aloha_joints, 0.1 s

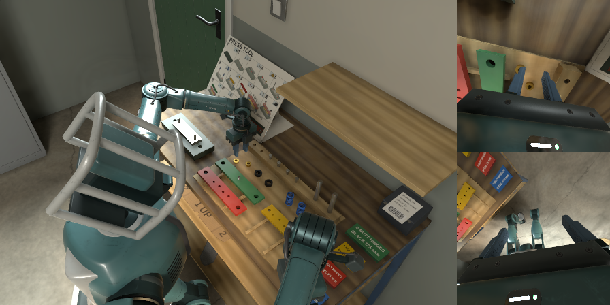R joints 140 43 -109 105 -51 98 -121, 375 -181 337, 0 0 -100, 0 -100 0, 110. L joints 104 86 -115 95 -90 79 -53, 384 514 47, 0 0 -100, 88 47 0, 35. Torso joints 337. Base. Camera 194 -481 1055, 10 70 -71, 99 -14 0
[1.820, 1.502, -2.016, 1.653, -1.569, 1.374, -0.933, 0.32, 2.452, 0.748, -1.902, 1.836, -0.893, 1.703, -2.117, 1.00, 0.337, 0.000, 0.000, 0.000]

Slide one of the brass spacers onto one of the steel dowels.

[1.822, 1.519, -2.011, 1.684, -1.578, 1.381, -0.917, 0.32, 2.452, 0.748, -1.902, 1.836, -0.893, 1.703, -2.117, 1.00, 0.337, 0.000, 0.000, 0.000]
